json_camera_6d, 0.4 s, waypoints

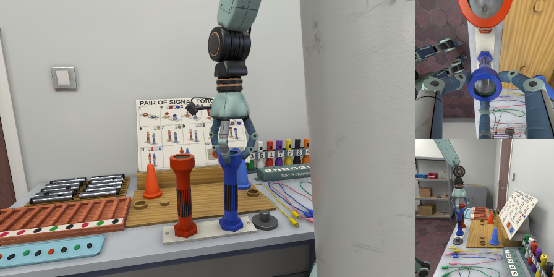R 55 39 600, 3 98 19, 33 -19 92, 51, tips 0 -34 146, 29 17 146, -29 17 146. Base. Camera 351, -3 -98 -19
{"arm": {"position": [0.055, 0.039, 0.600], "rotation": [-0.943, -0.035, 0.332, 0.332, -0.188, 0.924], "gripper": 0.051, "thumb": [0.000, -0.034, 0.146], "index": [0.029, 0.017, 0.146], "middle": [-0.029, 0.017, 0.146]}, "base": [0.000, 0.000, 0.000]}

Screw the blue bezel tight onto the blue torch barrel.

{"arm": {"position": [0.055, 0.039, 0.600], "rotation": [-0.263, -0.177, 0.948, 0.964, -0.079, 0.253], "gripper": 0.037, "thumb": [0.000, -0.018, 0.142], "index": [0.011, 0.006, 0.139], "middle": [-0.011, 0.006, 0.139]}, "base": [0.000, 0.000, 0.000]}
